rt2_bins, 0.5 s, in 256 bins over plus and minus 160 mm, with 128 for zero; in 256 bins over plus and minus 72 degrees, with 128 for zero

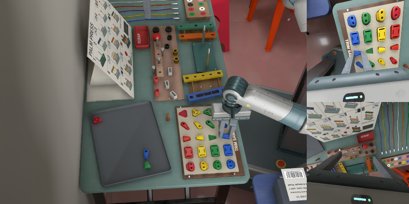R 596 85 977, 0 0 -100, 0 -100 0, 128. L 199 436 748, -1 0 -100, 93 36 -1, 25. Camera 170 1289 2029, 21 -57 -80, -95 -32 -2

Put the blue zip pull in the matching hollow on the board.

0 128 128 128 128 128 128 0 128 128 133 128 128 128 174
